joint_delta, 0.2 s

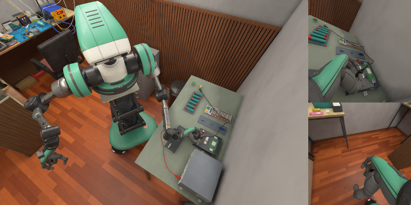R joints -20 64 36 133 43 -102 127, 401 -445 134, 46 17 -87, -13 -96 -26, 37, tips 15 11 114, 15 83 114, 6 44 74, -10 40 66, -22 39 59. L joints 31 14 -24 86 -51 -98 158, 590 348 56, 78 50 -38, 55 -84 2, 2, tips 18 -34 106, 18 -57 109, 7 -45 63, -10 -43 56, -22 -41 51. Torso joints 222. Base. Camera 758 -49 945, -51 23 -83, 43 90 -2

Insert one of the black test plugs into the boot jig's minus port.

R500500500500500500500499t500500500i500500500m500500500r500499500l500500499 L500500500499501500498498t500494497i501507496m500500501r500500500l501500500 B500500500
